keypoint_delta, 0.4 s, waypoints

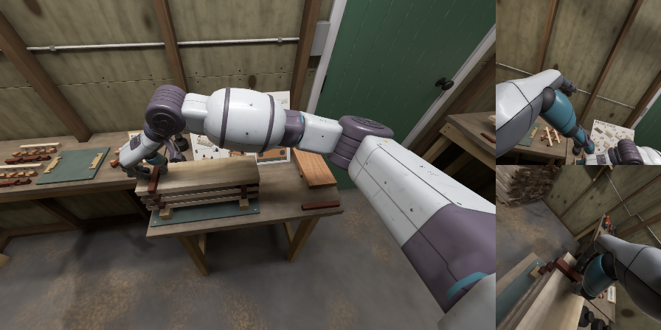R -293 433 380, -6 96 27, -97 0 -23, 29, tips 22 32 153, 29 83 154, 6 81 155. L -481 27 259, 68 51 52, 45 26 -85, 119, tips 21 14 152, 30 -130 154, 6 -130 154. Base. Camera 1468, 0 73 69, 100 0 0

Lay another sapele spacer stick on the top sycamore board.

R510467500507500500498501500t499501500i501502500m500503500 L500500500i500500500m500500500 B500500500
